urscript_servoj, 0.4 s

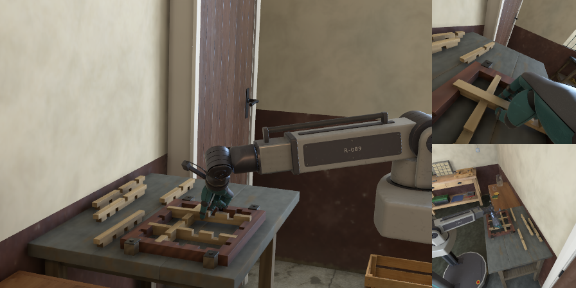R joints -25 82 65 -41 -85 126, 613 121 30, 31 0 -95, 0 -100 0, 13, tips 15 33 122, 24 61 123, 7 61 122, -8 29 64, -17 31 57. Torso joints 656. Base. Camera -1 1702 614, 34 -91 -22, -93 -35 3
servoj([-0.4429, 1.4229, 0.065, -0.7133, -1.4905, 2.1998])
rq_move(219)
set_thumb([0.015, 0.033, 0.122])
set_index([0.024, 0.061, 0.123])
set_middle([0.007, 0.061, 0.122])
set_ring([-0.008, 0.029, 0.064])
set_little([-0.017, 0.031, 0.057])
set_torso([0.656])
set_base([0.000, 0.000, 0.0000])

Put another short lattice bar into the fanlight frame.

servoj([-0.4426, 1.4104, 0.066, -0.7142, -1.4807, 2.2081])
rq_move(255)
set_thumb([0.017, 0.049, 0.116])
set_index([0.023, 0.054, 0.121])
set_middle([0.006, 0.054, 0.119])
